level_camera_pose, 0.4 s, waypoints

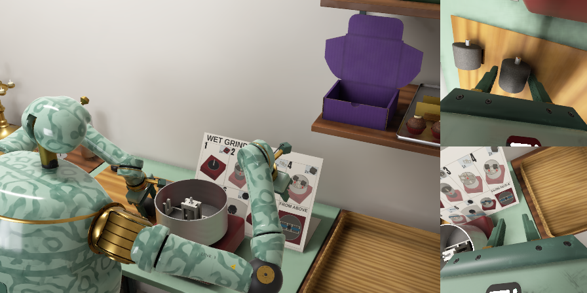R 145 844 1242, 33 82 46, 81 0 -59, 36. L -262 1089 1547, 17 93 34, -40 38 -83, 65. Base. Camera 1133, -1 49 87, 100 2 0
R536711561533582546581500441036 L435772637517593534460538417065 B500500500

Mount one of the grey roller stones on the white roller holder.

L435772637518592534460538417025
